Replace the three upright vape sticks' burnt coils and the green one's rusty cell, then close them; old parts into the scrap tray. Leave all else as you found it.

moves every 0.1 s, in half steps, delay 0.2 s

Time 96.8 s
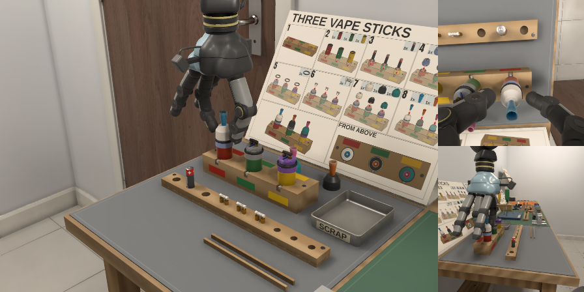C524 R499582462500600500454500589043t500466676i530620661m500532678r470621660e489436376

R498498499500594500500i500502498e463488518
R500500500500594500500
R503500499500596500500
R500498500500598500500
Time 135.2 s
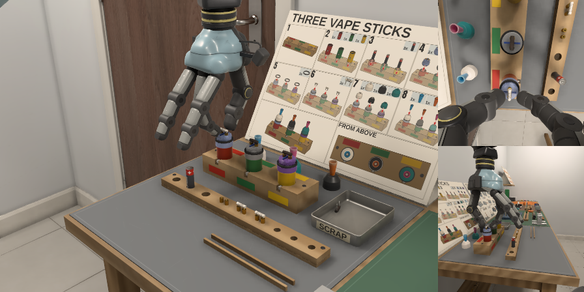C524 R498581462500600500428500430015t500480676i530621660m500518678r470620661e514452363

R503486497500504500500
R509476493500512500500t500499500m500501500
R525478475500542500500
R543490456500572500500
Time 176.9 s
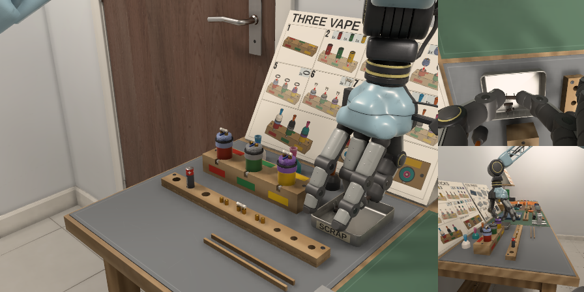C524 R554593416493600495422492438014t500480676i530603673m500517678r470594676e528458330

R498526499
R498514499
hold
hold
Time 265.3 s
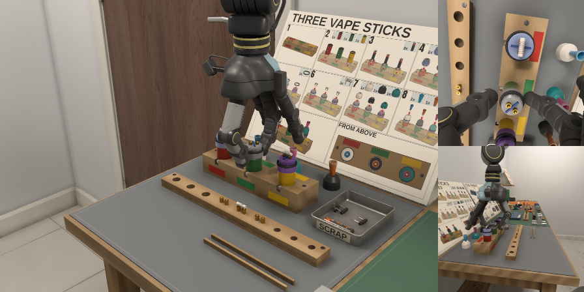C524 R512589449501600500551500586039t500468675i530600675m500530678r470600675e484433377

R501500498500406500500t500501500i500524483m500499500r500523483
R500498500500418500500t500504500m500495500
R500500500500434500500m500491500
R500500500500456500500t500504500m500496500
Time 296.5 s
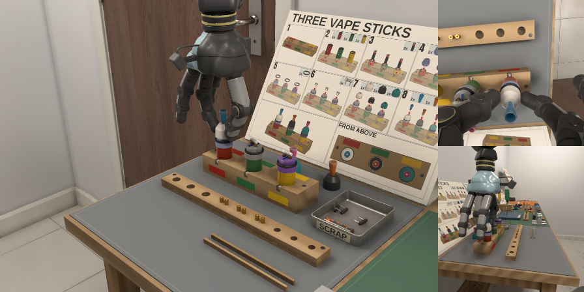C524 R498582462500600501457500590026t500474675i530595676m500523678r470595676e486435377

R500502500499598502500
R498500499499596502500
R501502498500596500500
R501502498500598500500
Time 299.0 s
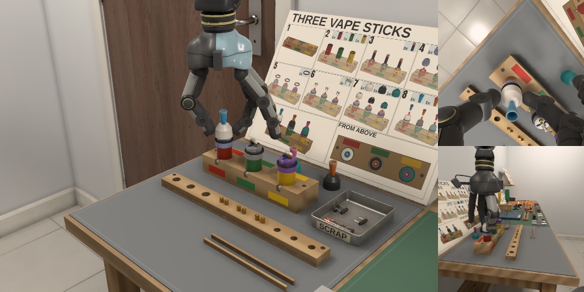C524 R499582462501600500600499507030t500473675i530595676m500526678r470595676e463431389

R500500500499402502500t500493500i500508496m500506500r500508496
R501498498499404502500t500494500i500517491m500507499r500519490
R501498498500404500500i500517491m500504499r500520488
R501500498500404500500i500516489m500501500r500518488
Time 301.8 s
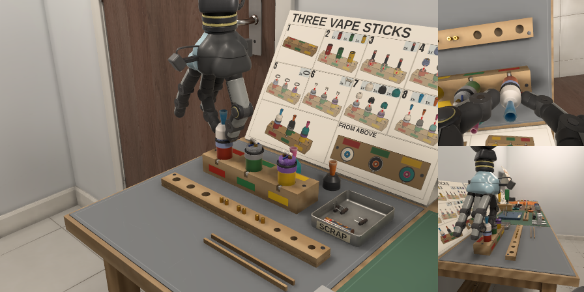C524 R499582462500600500461500592026t500473675i530608669m500523677r470607671e484435378

R501500498500598500500i500493504
R501500498500598500500
R501500498500596500500i500496503
R499500497500596500500
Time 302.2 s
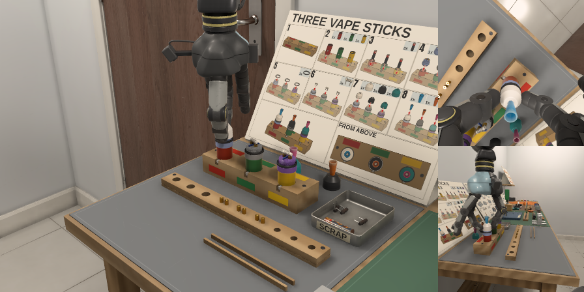C524 R499582462500600500534500594026t500474675i530599674m500523678r470603673e476433383

R499500497500596500500
R501500498500596500500
R501500498500598500500
R499500497500592500500
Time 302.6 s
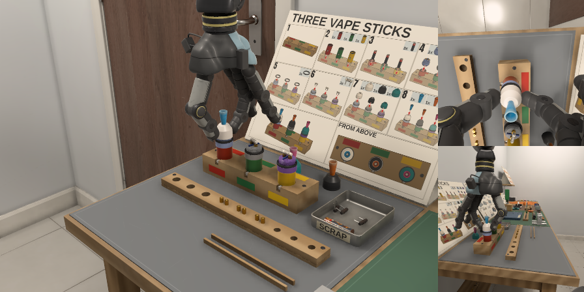C524 R499582462500600500588500547026t500474675i530596676m500523678r470603673e466431387

R499500497500574500500
R501500498500554500500
R500500500500528500500
hold
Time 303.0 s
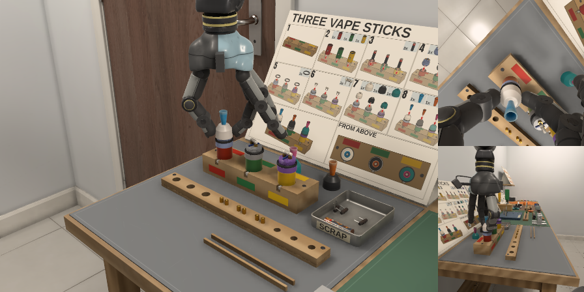C524 R499582462500600500599500486026t500474675i530596676m500523678r470603673e459431391

hold
hold
R499500497500494500500t500504499i500499500m500492498r500503498
R499498497500488500500t500501500i500499500m500498500r500501500
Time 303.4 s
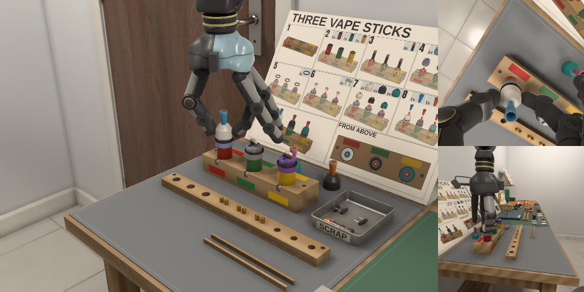C524 R499582462500600500598500478026t500474675i530596676m500523678r470603673e459431391

R499498497500472500500t500499500i500501500m500501500
R498500499500450500500i500501500
R500500500500426500500t500499500r500500501
R500500500500408500500t500499500m500500499r500498501e547502478
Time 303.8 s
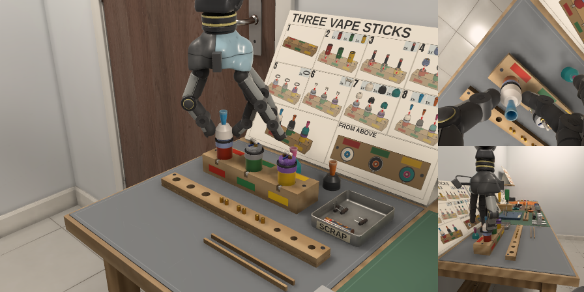C524 R499582462501600500600499500030t500473675i530596676m500525678r470603673e461431390

R500500500500402500500t500496500i500503498m500504500r500502499
R501500498500402500500t500494500i500514492m500507500r500508495
R498500499500402500500t500495500i500517490r500517489
R498500499498402499500i500518488m500503500r500512492
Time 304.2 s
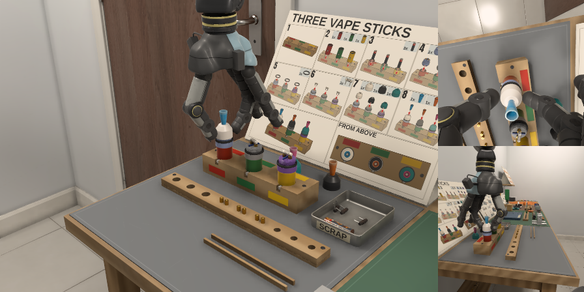C524 R499582462501600501575499567036t500470676i530600674m500529678r470604673e471432385

R500500500498404499500i500515489r500513490
R500500500500404500500i500511491r500509492
R500500500499404502500i500507494r500506495
R500500500500404500500i500504497r500505496
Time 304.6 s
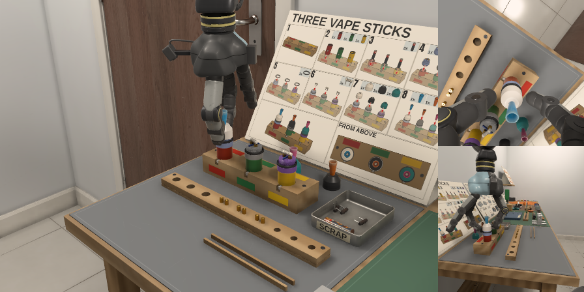C524 R499582462501600500509499600042t500467676i530621660m500532678r470619662e479433381

R502500501500404500500
R501498498500404500500r500504496
R501500498500404500500
R500500500500402500500e547522478
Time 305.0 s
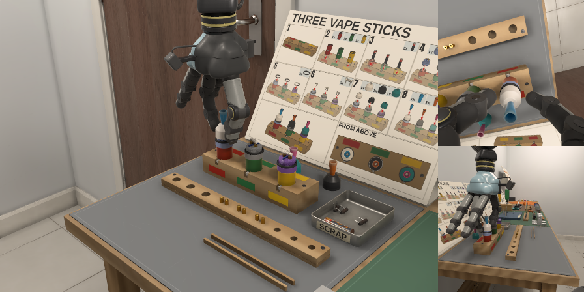C524 R499582462500600500439500580042t500467676i530625657m500532678r470623658e488436376

R499500502500404500500
R502500501500414500500t500504500m500496500
R500500500501428498500t500507500m500492500
R500500500501450498500t500504500m500494500
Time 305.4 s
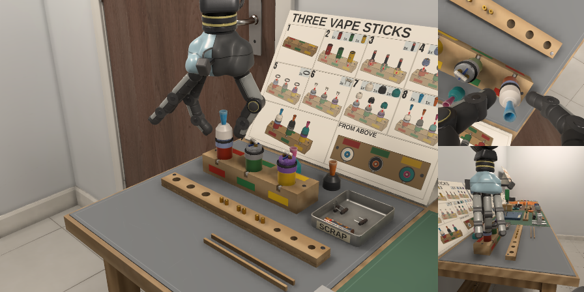C524 R499582462500600500402500520041t500467676i530625657m500531678r470624657e498441372

R500500500500470500500t500504500m500495500
R500500500500492500500t500500501m500499500
R500500500500510500500t500503499i500499501m500496498r500498502
R498500499500534500500t500506498i500496504m500491497r500494505
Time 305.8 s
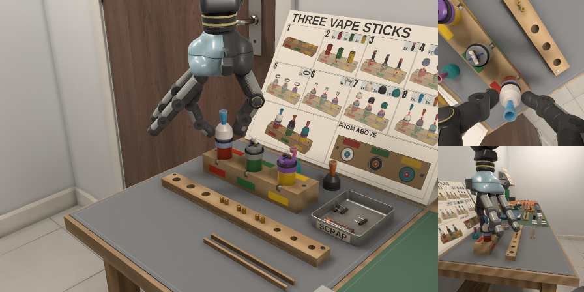C524 R499582462500600500400500494030t500472676i530625657m500525678r470624657e501443370

R500500500499558502500t500508497i500491507m500488496r500493506e481490510
R500500500499578502500i500491507r500492506
R500500500500590500500t500508498i500492506m500489497r500492506
R498498499500596500500i500492506r500492506
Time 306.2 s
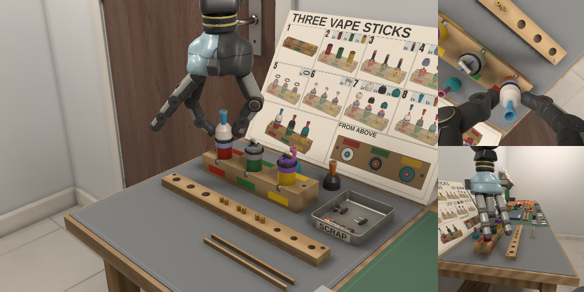C524 R499582462500600500406500534027t500473675i530617664m500523677r470618663e496440372

R501498498500598500500i500492505r500492505
R501500498500598500500i500492505r500492505
R501500498500596500500i500492505r500492505
R501500498500596500500i500492505r500492505
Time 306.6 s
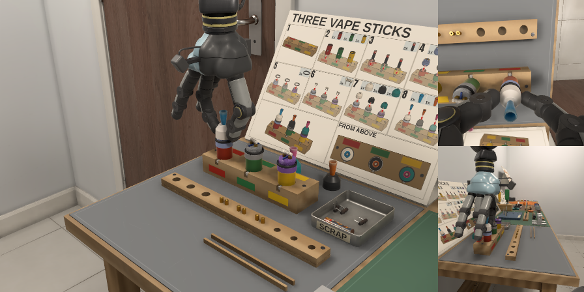C524 R499582462500600500454500589026t500473675i530607670m500523677r470608669e486436377

R501500498500596500500r500492504e465490519
R501500498500596500500
R501500498499598502500m500488496r500495502
R498500499500598500500
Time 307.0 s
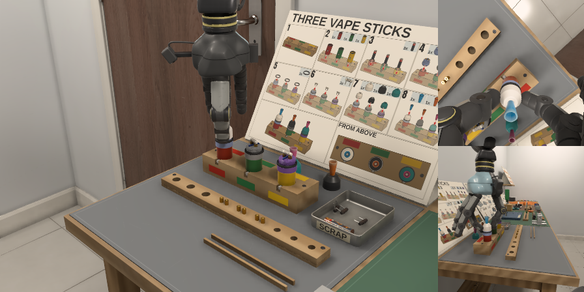C524 R499582462500600500526499597026t500474675i530600675m500523677r470598675e478433382

R500500500500596500500
R501500498500596500500
R501500498500598500500r500498501
R498500499500600500500
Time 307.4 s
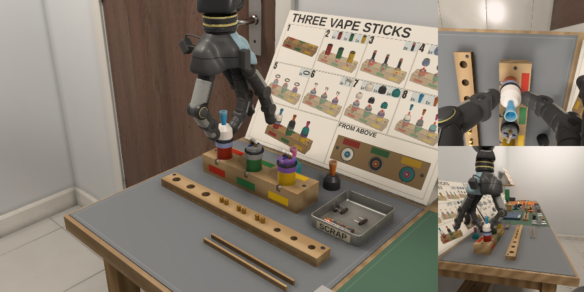C524 R499582462500600500585500553026t500474675i530599675m500523677r470596675e469432386

R500500500500592500500
R500500500500574500500
R501500498500548500500
R501500498500522500500
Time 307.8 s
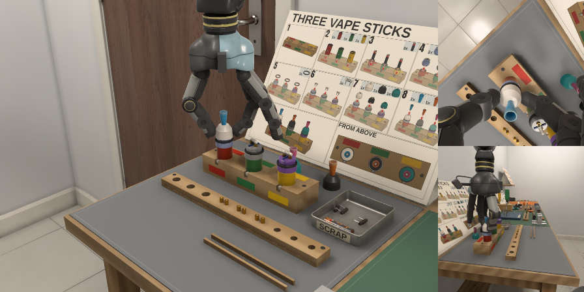C524 R499582462500600500599500488026t500474675i530599675m500523677r470595676e461431391

R500500500
hold
hold
R500500500500494500500t500504499m500494498
R500500500500488500500t500501500m500499500
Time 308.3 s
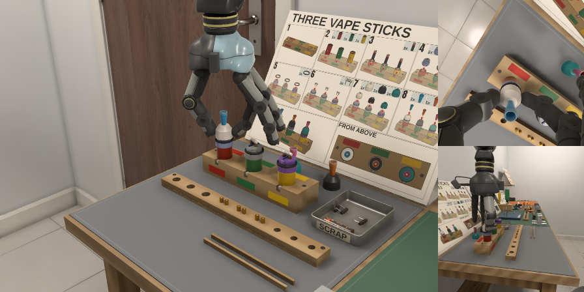C524 R499582462500600500598500478026t500473675i530599675m500523677r470595676e459431391

R498500499500472500500t500499500m500501500
R499500497500450500500
R499500497500426500500t500499500
R500500500500408500500t500498500m500500499
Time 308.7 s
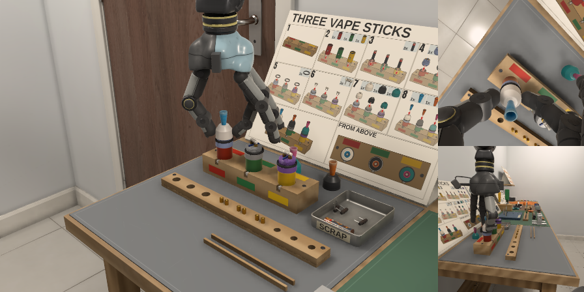C524 R499582462500600500600500494029t500473676i530599675m500525678r470595676e462431390

R500500500500402500500t500495500m500504500
R500500500500402500500t500495500i500512492m500506500r500515492
R498500499500402500500t500496500i500518488m500506500r500517491e548506476
R498498499500402500500i500519487m500503500r500517490
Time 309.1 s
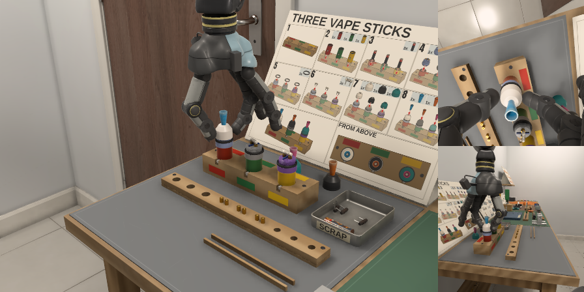C524 R499583462500600500580499559035t500470676i530600675m500527677r470595676e470432386

R501498498500404500500i500514490r500516489
R500500500498404499500t500499500i500508493r500513490
R500502500498404499500i500505496r500510492
R500500500500404500500i500502498
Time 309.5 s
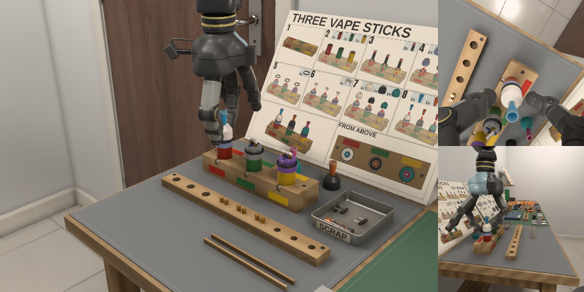C524 R499582462501600500518499598041t500467676i530621660m500531677r470617663e479433381

R501498498499404502500i500505496m500500501
R500500500500404500500
R502502501500404500500i500502498
R500500500500404500500
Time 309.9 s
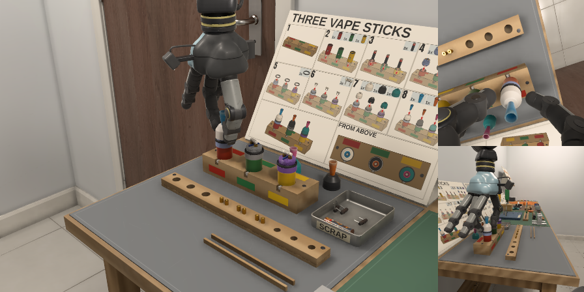C524 R499582462500600500447500585042t500466676i530624658m500532678r470624657e489437376

R500500500500406500500m500499500
R500500500500416500500t500504500m500496500e542524480
R500500500500428500500t500507500m500494500
R501500498500448500500t500505500m500494500
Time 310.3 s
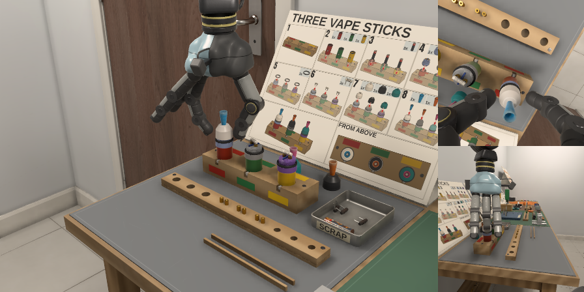C524 R498582462500600500404500528042t500466676i530624657m500531678r470624657e498441372

R500500500500468500500t500505500m500494500
R499500502500490500500t500501500m500498499
R500500500500508500500t500503499i500498502m500495498r500498501
R498500499500532500500t500506498i500494505m500491497r500495504
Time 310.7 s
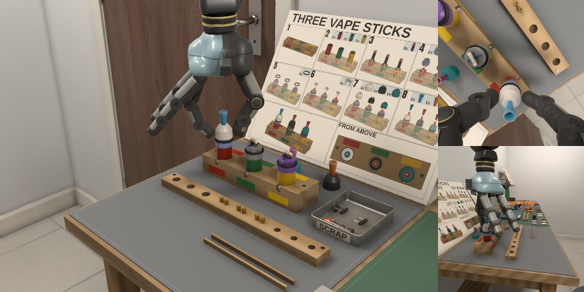C524 R499582462500600500400500494030t500471676i530624657m500524678r470624657e501443370

R500500500500556500500t500508497i500493506m500488496r500493506
R500500500500576500500i500492506r500492506
R500498500500588500500t500509498i500492506m500488497r500492506
R500498500500596500500i500492506r500492506
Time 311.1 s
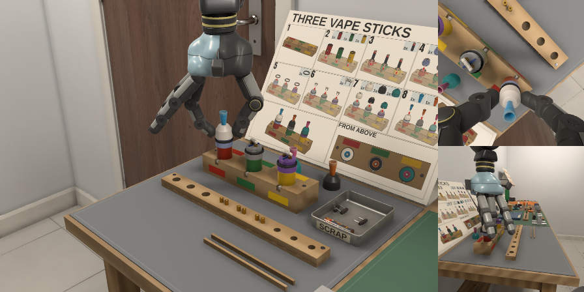C524 R499583462500600500403500524027t500473675i530619662m500523677r470619662e496440373

R500498500500598500500i500492505r500492505
R500500500500596500500i500492505m500488496r500492505e464484516
R501500498500596500500i500492505r500492505
R501500498500598500500i500492505r500492505
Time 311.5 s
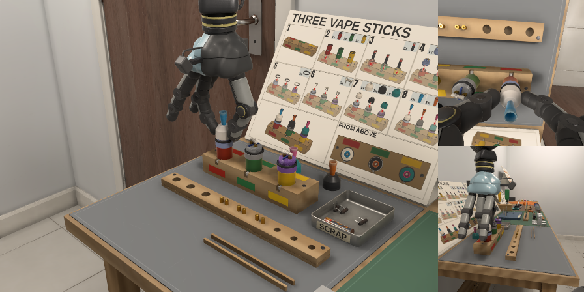C524 R499583462500600500444500583027t500473676i530609669m500523678r470609669e487436377

R500500500500598500500i500493504r500492504
R501500498500596500500
R501500498500596500500r500496502
R501500498500596500500i500498501r500496501
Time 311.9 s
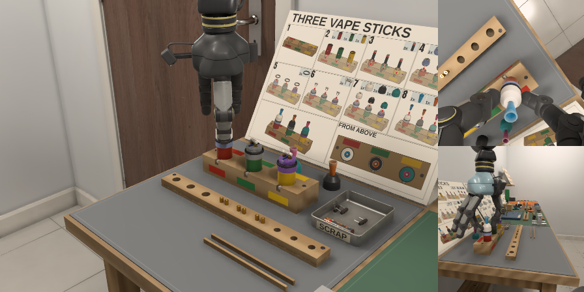C524 R499583462500600500515500599026t500474676i530600674m500523678r470599674e478433382

R501500498500598500500
R501500498500598500500
R501500498500598500500
R501500498500598500500
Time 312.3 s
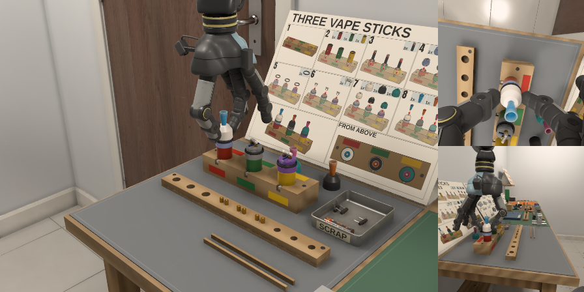C524 R499583462500600500578500562027t500474676i530598675m500524678r470594676e469432386

R501500498500592500500
R501500498500576500500
R501500498500552500500
R501500498500524500500
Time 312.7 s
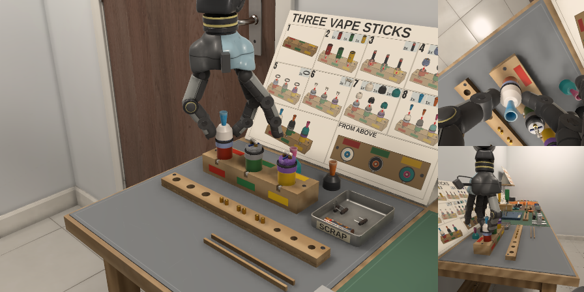C524 R499583462500600500600500496027t500474676i530598675m500523678r470594676e461432391

hold
hold
R501498498500494500500t500504499i500499500m500492498
R499498497500488500500t500501500i500499500m500499500e510498495
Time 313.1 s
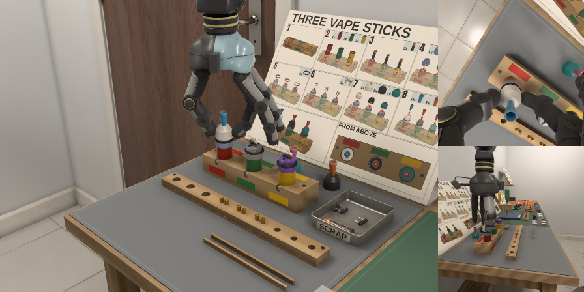C524 R499583462500600500598500478027t500474676i530598675m500523678r470594676e459432391

R499500497500470500500t500499500i500501500m500501500
R498500499500450500500i500501500
R500500500500426500500t500499500m500501500
R500500500500406500500t500499500
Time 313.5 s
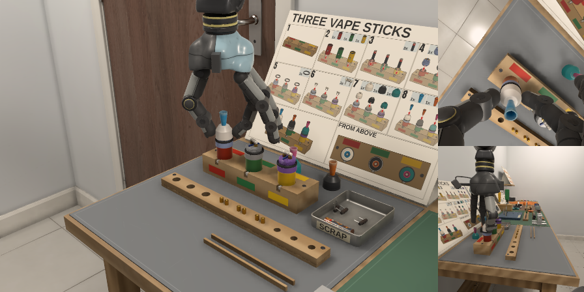C524 R499583462500600500600500494029t500473676i530598675m500525678r470594676e462431390

R498500499500400500500t500496500i500503498m500504500r500504498
R498500499500402500500t500494500i500514492m500507500r500516492
R498498499500402500500i500516490m500507500r500519490
R500498500500402500500i500515490m500503500r500521487
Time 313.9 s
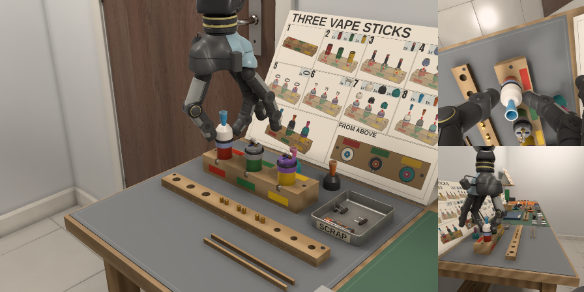C524 R499583462500600500580500560034t500470676i530600675m500528678r470596675e471432386

R500500500500404500500i500511492r500515489
R500500500500404500500i500511491r500511492
R500500500500404500500r500506495e548514476
R500500500500404500500
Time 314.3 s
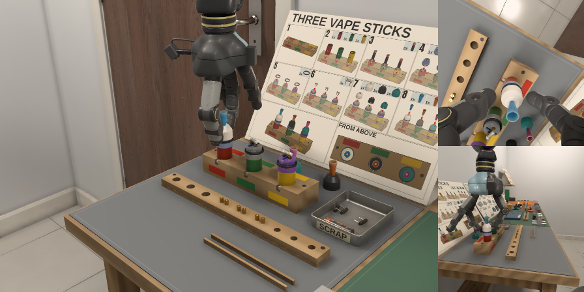C524 R498583462500600500518500598043t500466676i530618663m500532678r470620661e479433381

R501500498500404500500i500502498r500501499
R500500500500404500500
R500500500500404500500
R500500500500404500500
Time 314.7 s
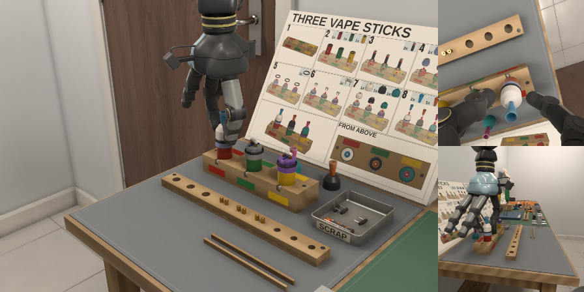C524 R498582462500600500447500585043t500466676i530624658m500532678r470624657e489437376

R500500500500406500500t500501500m500499500
R500500500500416500500t500505500m500495500
R500500500500428500500t500506500m500494500
R500500500500448500500t500506500m500494500
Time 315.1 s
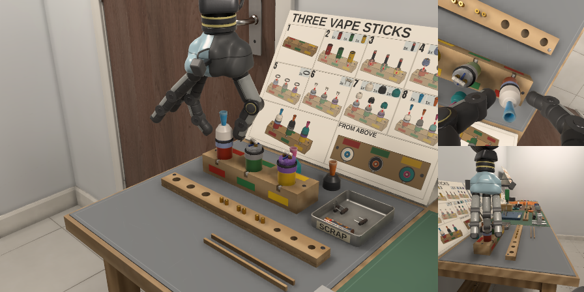C524 R499582462500600500404500528042t500466676i530624657m500532678r470624657e498441372

R500500500500468500500t500506500m500494500
R500500500500490500500t500502499m500498499
R500500500500508500500t500504498i500498502m500495498r500498502
R497500501500530500500t500506498i500493506m500491497r500493506e490494505
